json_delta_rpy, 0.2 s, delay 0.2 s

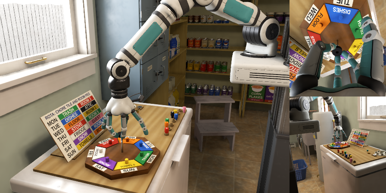R 543 420 119, 0 -1 -100, -3 100 -1, 25, tips 0 -21 147, 90 -29 145, 11 16 147, -12 17 147, -90 -29 145. Base. Camera 162 1226 568, 31 -89 -32, -94 -33 -1

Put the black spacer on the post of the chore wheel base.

{"arm": {"position": {"x": 0.3, "y": -0.2, "z": -1.3}, "grip": 0.06}}
